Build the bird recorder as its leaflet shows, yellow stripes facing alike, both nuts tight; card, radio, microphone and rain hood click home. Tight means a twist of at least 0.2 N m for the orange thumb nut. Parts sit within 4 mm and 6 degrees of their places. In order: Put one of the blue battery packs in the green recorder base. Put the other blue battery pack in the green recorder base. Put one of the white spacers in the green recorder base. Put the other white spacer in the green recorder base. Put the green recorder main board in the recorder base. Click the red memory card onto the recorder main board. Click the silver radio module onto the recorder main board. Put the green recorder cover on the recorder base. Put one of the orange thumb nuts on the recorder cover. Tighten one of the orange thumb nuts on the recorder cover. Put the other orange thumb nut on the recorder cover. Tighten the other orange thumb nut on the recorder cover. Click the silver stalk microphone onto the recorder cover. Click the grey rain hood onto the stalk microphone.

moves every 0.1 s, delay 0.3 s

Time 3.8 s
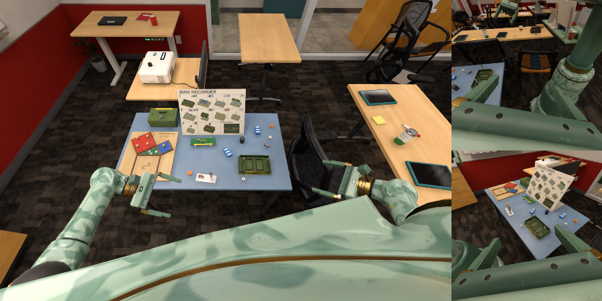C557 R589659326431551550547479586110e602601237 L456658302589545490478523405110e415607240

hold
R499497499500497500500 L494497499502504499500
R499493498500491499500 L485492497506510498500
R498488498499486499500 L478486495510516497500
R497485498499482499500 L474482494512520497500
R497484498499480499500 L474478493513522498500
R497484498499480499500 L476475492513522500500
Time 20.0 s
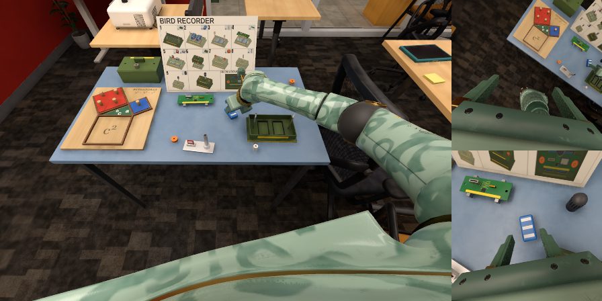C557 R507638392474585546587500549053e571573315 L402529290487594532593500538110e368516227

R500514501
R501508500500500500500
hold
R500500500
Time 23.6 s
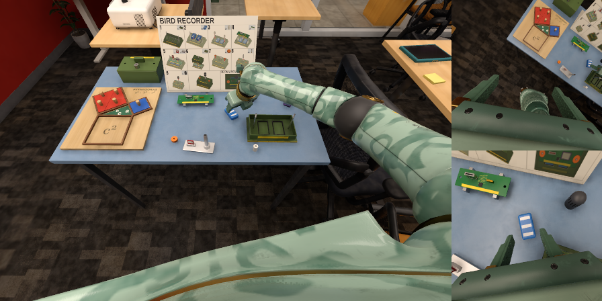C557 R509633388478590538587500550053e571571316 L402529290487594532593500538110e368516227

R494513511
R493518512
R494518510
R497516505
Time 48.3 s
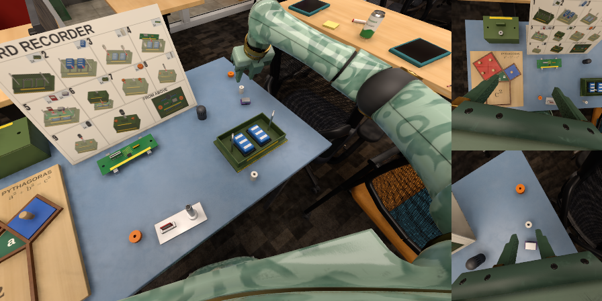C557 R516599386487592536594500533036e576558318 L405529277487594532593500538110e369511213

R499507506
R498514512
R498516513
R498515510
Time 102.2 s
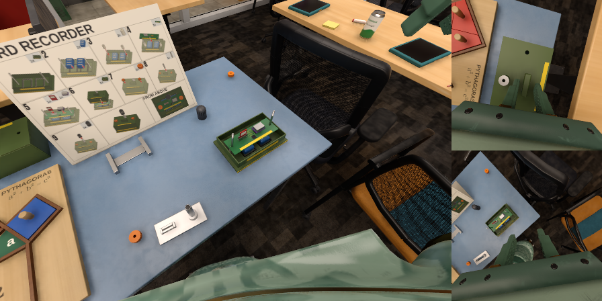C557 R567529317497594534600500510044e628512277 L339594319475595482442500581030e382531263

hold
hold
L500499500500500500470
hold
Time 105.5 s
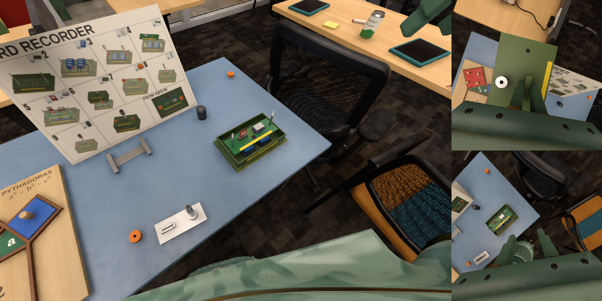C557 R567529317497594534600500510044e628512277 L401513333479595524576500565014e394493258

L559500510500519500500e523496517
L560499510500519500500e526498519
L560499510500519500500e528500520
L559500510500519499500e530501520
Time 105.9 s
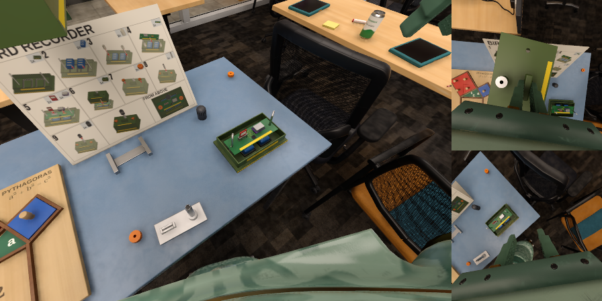C557 R567529317497594534600500510044e628512277 L427513338488595529592500539014e403491265

L559500510500519499500
L559500510500519500500
L560500510501519500500
L560501509501519500500
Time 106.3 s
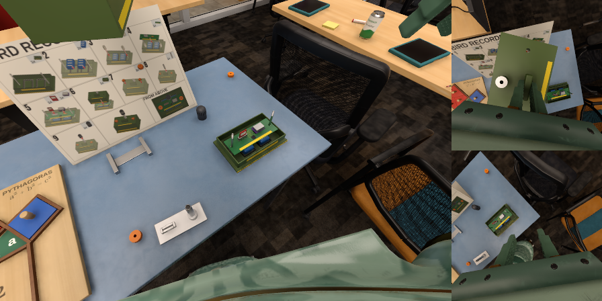C557 R567530317497594534600500510044e628512277 L453514344497595530599500510014e416492274

L558504509501519499500
L555510509500519499500
L547519507500518500500e533513509
L539530505501517500500
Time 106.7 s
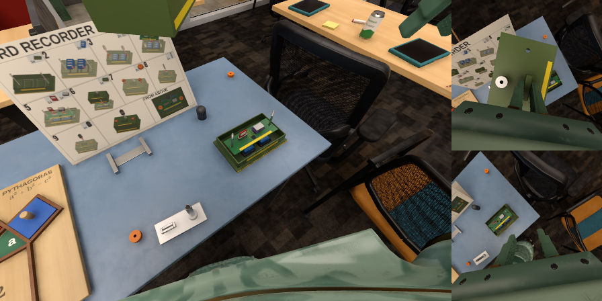C557 R567530317497594534600500510044e628512277 L479515348506595530598500481014e435495282

L526540504501517500500
L516549502500518499500
L508554501500519499500
L503557499500519500500e480538511
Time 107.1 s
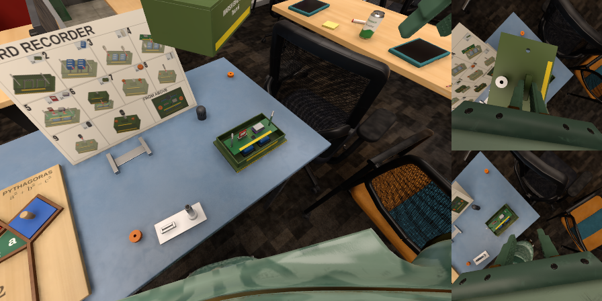C557 R567530317497594534600500510044e628513277 L496527351513595528589501455014e444503287

L501557498500519500500e483537509
L500556498500518500500
L500547498500515500500
L500537498500512500500
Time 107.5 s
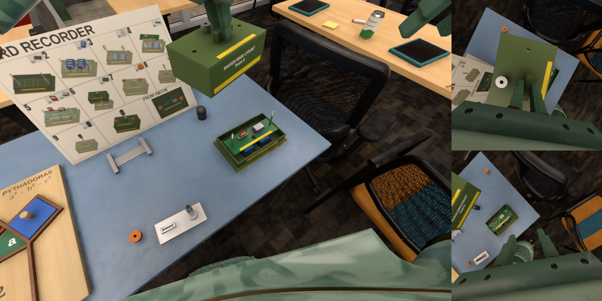C557 R567530317497594534599500510044e628512277 L499552351521595523572501431014e436520292

L500519498500507500500
hold
hold
hold
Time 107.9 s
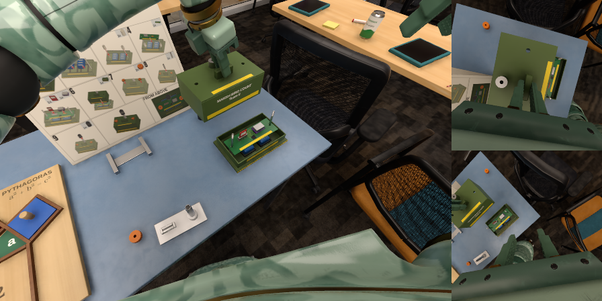C557 R567530317497594534599500510044e628512277 L499569351525595519558501419014e434532293

hold
L509499491
L518499483
L523499480
L524500479
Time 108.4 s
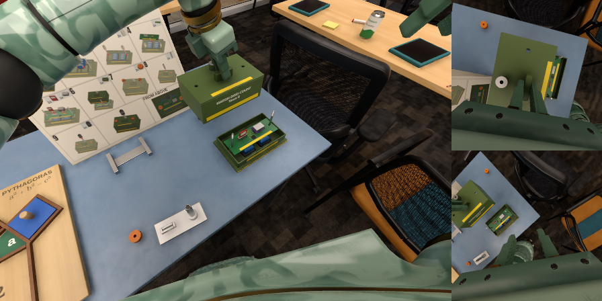C557 R567530317497594534599500510044e628512277 L501569349525595519558501419014e434532293

L524500478500501499500
L524499478
L523499479
L522500480
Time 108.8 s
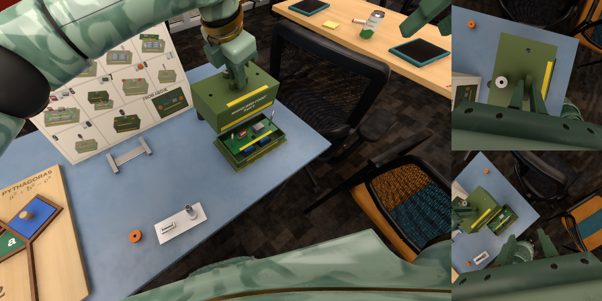C557 R567530317497594534600500510044e628512277 L511569341525595519558501419014e437532293

L518506484e508499500
L511513489e504504500
L505519494e500511500
L501523498e498515500
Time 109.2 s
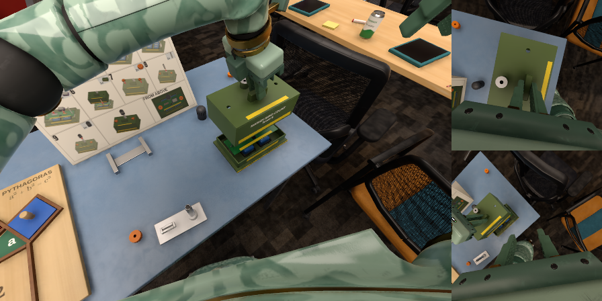C557 R567530317497594534600500510044e628512277 L520571333525595519558501418014e441531293

L500526499e498517500
L500524499e499516500
L500518499e500512500
L500512499e499508499
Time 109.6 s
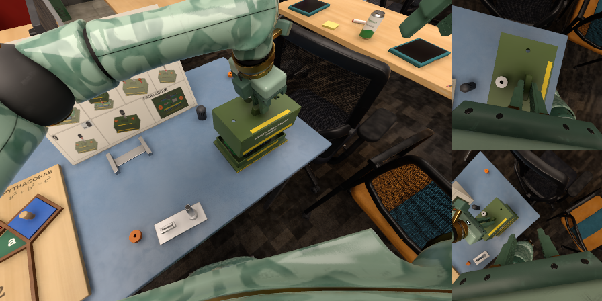C557 R567530317497594534599500510044e628512277 L522581332525595518558500418014e442537293

Le499504499
L499501499
hold
L500499500
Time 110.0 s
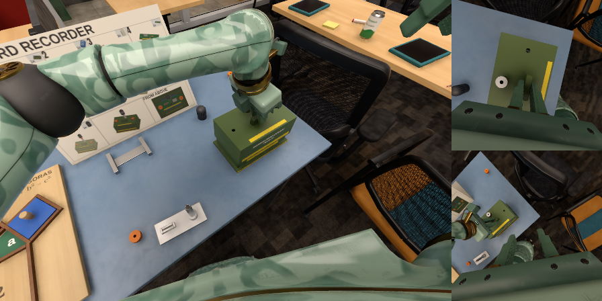C557 R567530317497594534599500510044e628512277 L522587332525595519558500418014e442541293

L500498500
hold
L500499499
L500501500
L500502500
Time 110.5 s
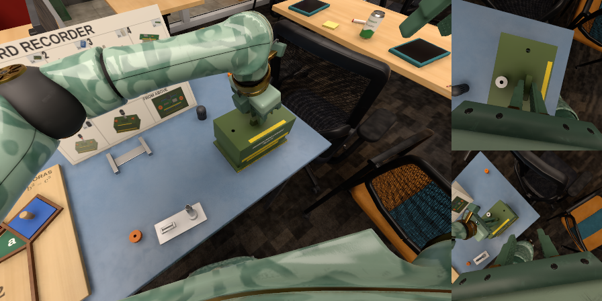C557 R567530317497594534600500510044e628512277 L521588332525595518558500418014e442541293

L499503499
L499503499
L500503499
L500503499
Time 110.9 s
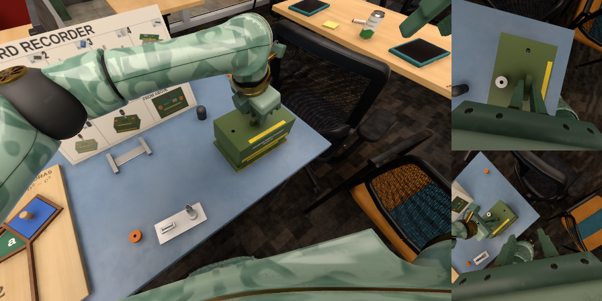C557 R567530317497594534600500510044e628512277 L521589332525595518558500418014e442542293

L500503499
L500503500
L500503500
L500503499
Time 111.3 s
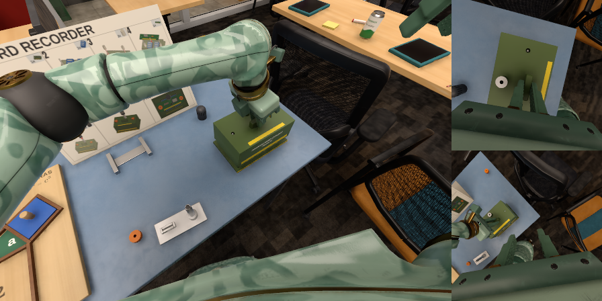C557 R567530317497594534600500510044e628512277 L521591332525595518558501418014e441543293

L500503499
L500504499
L500504499
L500503499
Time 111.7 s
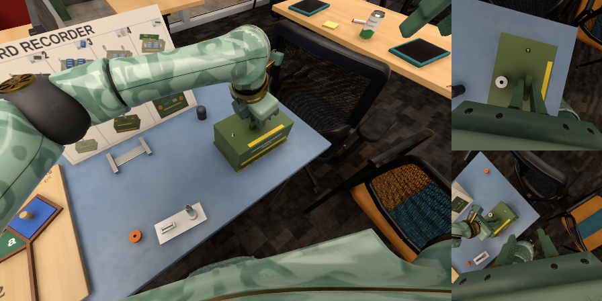C557 R567530317497594534599500510044e628512277 L521593332525595518558500418014e442545293

L500503499
hold
hold
L500498500500500499500
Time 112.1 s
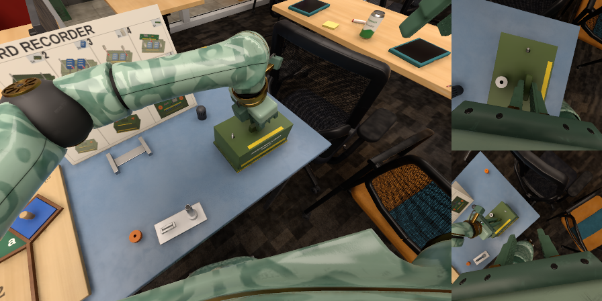C557 R567530317497594534600500510044e628512277 L521595332525595519558501418014e442546293

hold
L499499499
hold
L500499500500500500515
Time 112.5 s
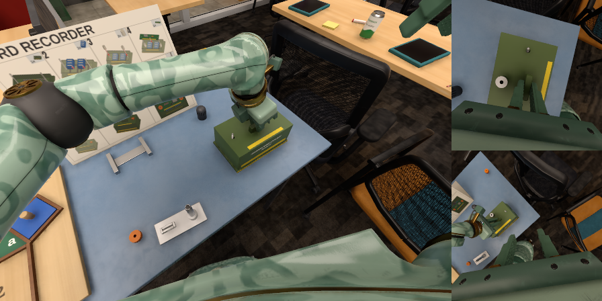C557 R567530317497594534599500510044e628512277 L522595332526595518558500418014e441546293

L500499500
hold
hold
L500499499
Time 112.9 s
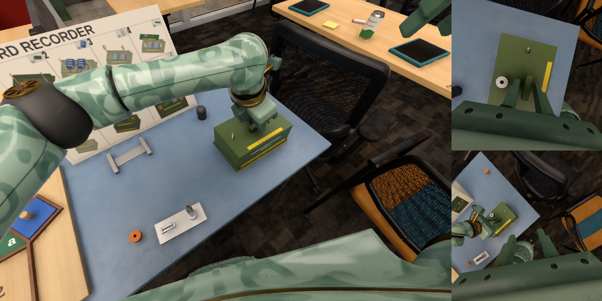C557 R567530317497594534599500510044e628512277 L521595332526595518558500418029e441546293

L500492499
L500482500
L500472500
L500465499
L500465499
L500470499
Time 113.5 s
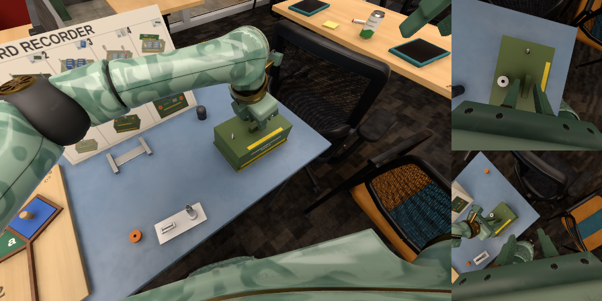C557 R567530317497594534600500510044e628512277 L521590332526595518558500418029e441542293

L500482500
L500494500
hold
hold
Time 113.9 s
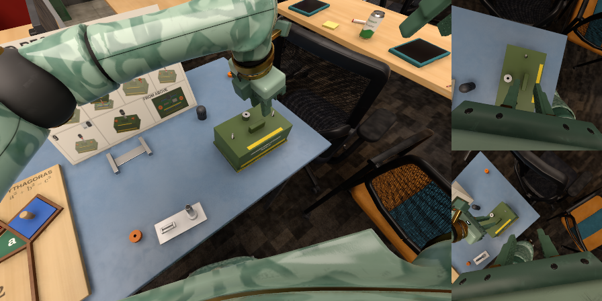C557 R567530317497594534600500510044e628512277 L521576332526595519558500418029e442534294

B500499503
B501494512
B501488526
B502483539
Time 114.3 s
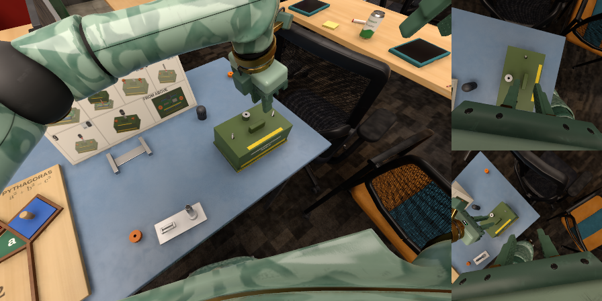C557 R567530317497594534599500510044e628512277 L521575332526595518558500418029e442534294

B503478550
B504474559
B505470566
B505468572
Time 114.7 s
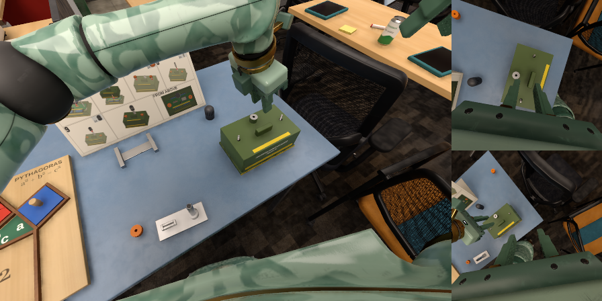C557 R567530317497594534600500510044e628512277 L521575332526595518558500418029e442534294

B506468574
B506467574
B505469568
B504471564
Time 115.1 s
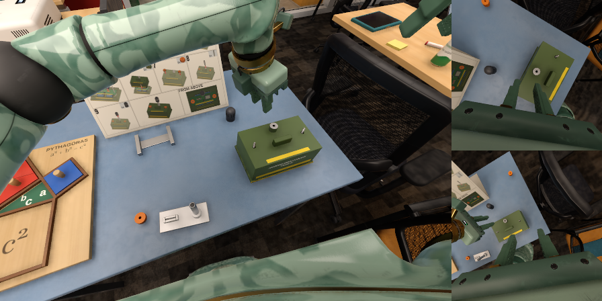C557 R567530317497594534599500510044e628512273 L521575332526595518558500418029e442534295

B503476554
B503480546
B502486532
B501491519
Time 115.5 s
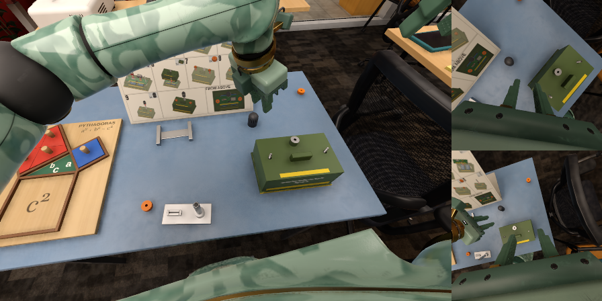C557 R567530317497594534600500510044e628512277 L521576332526595518558500418029e442534294

hold
hold
hold
hold
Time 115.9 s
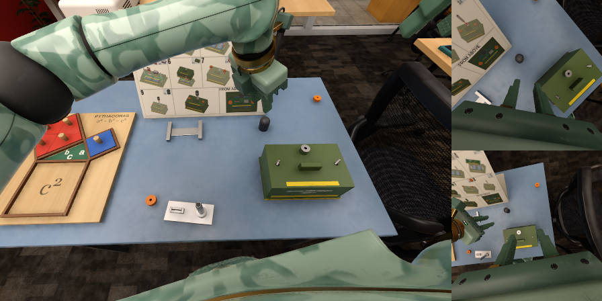C557 R567530317497594534600500510044e628512277 L521576332526595518558500418029e442534293

hold
R502510508499500500500
R505521518497501500500
R507530526496501500500
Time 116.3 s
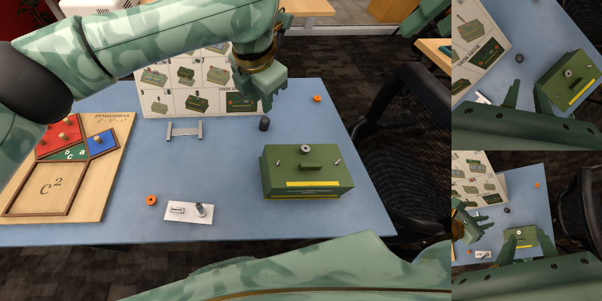C557 R567530317497594534599500510044e628512277 L521576332526595518558500418029e442534294

R508534529496501499500
R509536530496501499500
R509537531496501500500
R509536531496501500500
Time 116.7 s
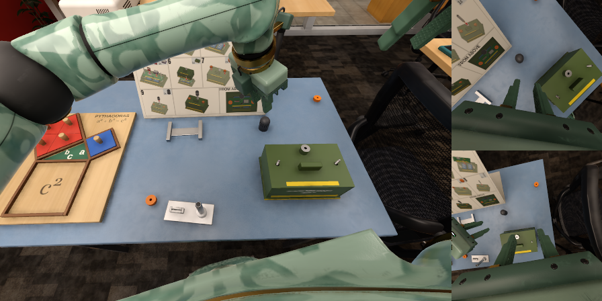C557 R570544329498596527600500508044e628518280 L521576332526595518558500418029e442534293

R509536531496502500500
R509536530496502500500
R509537531496501500500
R509537532496501500500
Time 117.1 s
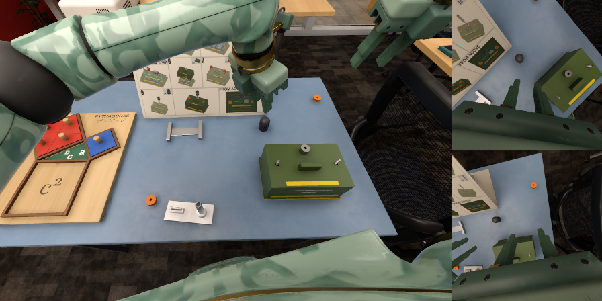C557 R573558341499598521600500507044e627523284 L521576332526595518558500418029e442534293

R508537532496501499500
R508536531496501499500
R508536531496501500500
R509537531497502500500
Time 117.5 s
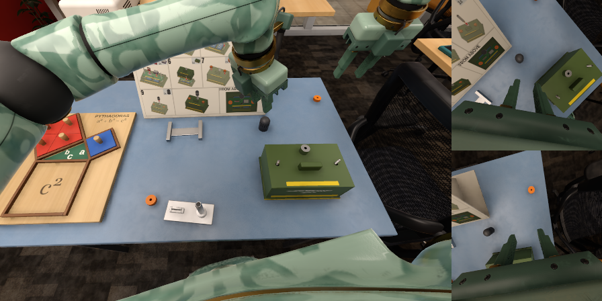C557 R577576357500599512600500505044e622526292 L521576332526595518558500418029e442534293

R509536531497502500500
R509536532496501500500
R508535531496501500500
R506530526497501500500
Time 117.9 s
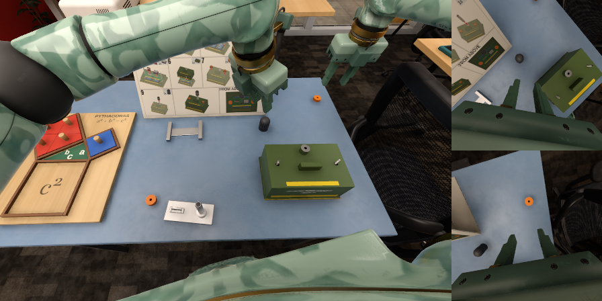C557 R581590369500600506600500502044e614530302 L521576332526595518558500418029e442534294

R505522520499501500500
R502511511
hold
hold
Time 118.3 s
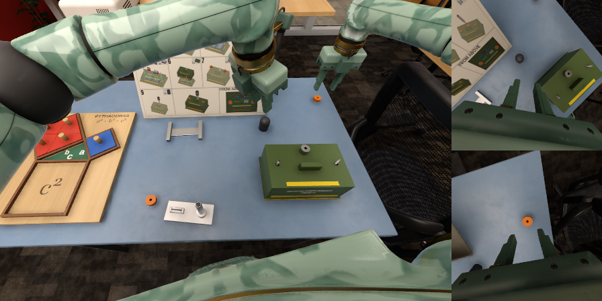C557 R584603380500600500600500501044e602537311 L521576332526595518558500418029e442534293

hold
R500500500
hold
R500505500
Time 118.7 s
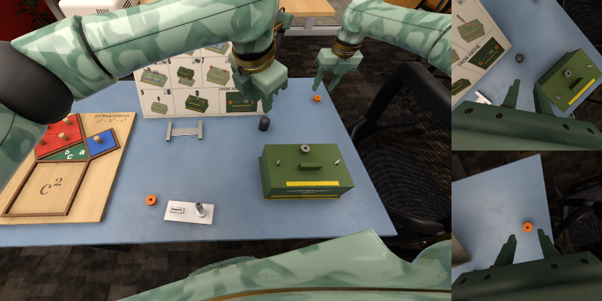C557 R584604381500600501600500501044e601538312 L521576332526595518558500418029e442534294

R501514500499500500500
R502520501
R501518501
R500514500e496503502
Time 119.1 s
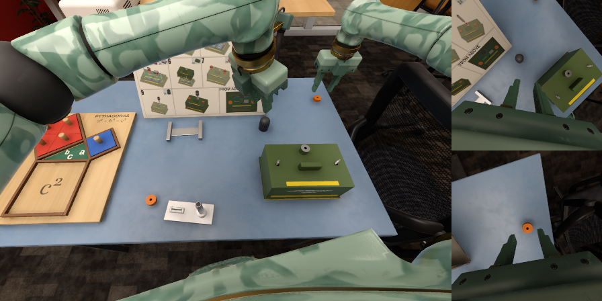C557 R584607382500600500600500501044e600540312 L521576332526595518558500418029e442534294

R500513499
R500509499
hold
hold
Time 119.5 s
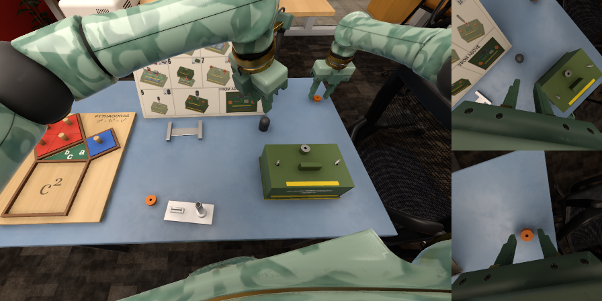C557 R585616382500600500600500501044e598542313 L521576332526595518558500418029e442534294

hold
R500499500
R500499500500500500469
hold
hold
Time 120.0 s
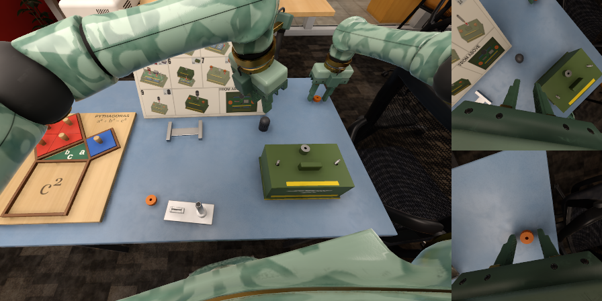C557 R585616382500600500600500501044e598543313 L521576332526595518558500418029e442534294

hold
R500498499 L500497499500499500500
R500488500501500499500 L499484499500496500500
R499476499 L498469499500492500500
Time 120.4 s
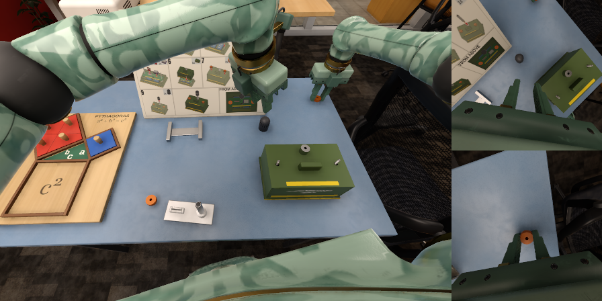C557 R584616382500600500600500501025e598543313 L521576332526595518558500418029e442534294

R493469494 L494456498500488500500
R486467488 L490450497500486500500
R480464484 L485447495501486500500
R476463481 L480451493500486500500
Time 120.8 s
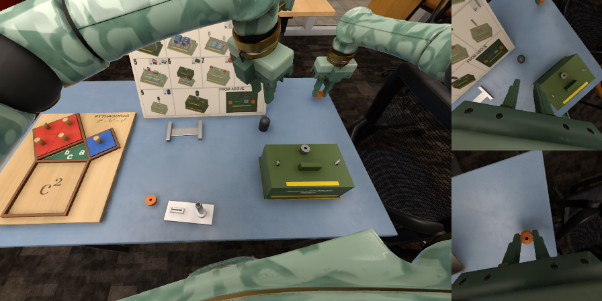C557 R583608381501600501600499501025e601539312 L520564332524595521566500425029e442526293

R475462480 L472455491500485500500
R475461480499501500500e504478495 L466459488500485500500
R474460480e501478497 L460465485500485500500
R475461480e499480498 L456473484500486500500
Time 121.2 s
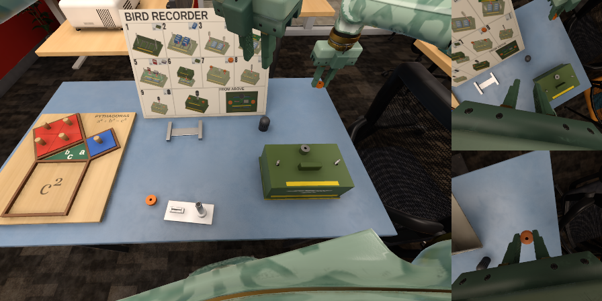C557 R574592373501600501600499501025e606531308 L512542329519594527581500442029e436509288

R475462481e498479497 L451480484500486500500
R475463482 L449486482500486501500
R479468483 L448492481499485501500
R484476487 L447496481499485500500e459489470
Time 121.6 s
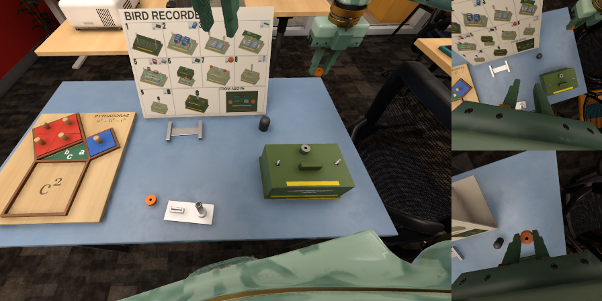C557 R563575365501600501600499500025e606521306 L493529322514594532592500461029e421498280

R491487493 L447499482499485500500
L448500481500485501500
R500499500500501500500 L447501480500485501500
L448501481499486501500
